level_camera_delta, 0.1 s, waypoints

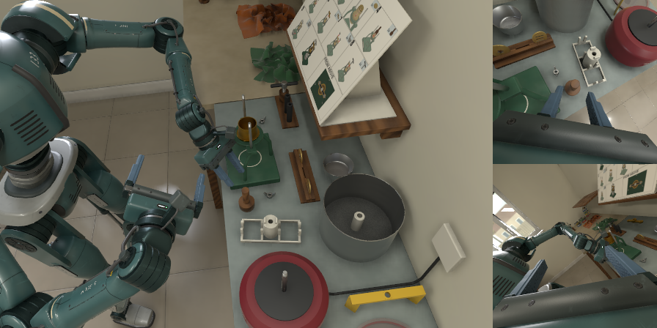R -179 561 425, 3 16 99, 90 43 -10, 110. L -81 833 610, 48 82 -31, -54 0 -84, 44. Base. Camera 965, -5 79 61, 100 6 0

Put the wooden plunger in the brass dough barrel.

R500500500 L516529487500500500500 B500500500
